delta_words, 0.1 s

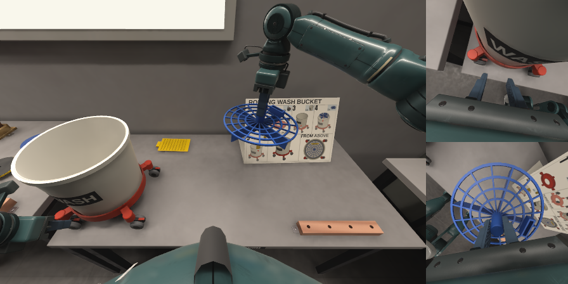R 145 247 418, 0 100 -2, 46 2 89, 25. L -433 463 175, -1 90 43, 100 0 1, 42. Base. Head 0 42. Camera 627, 0 67 74, 100 0 0

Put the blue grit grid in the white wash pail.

R left 16 up 26 away 1 ccw 8 close 25 L right 0 B500500500 E500500
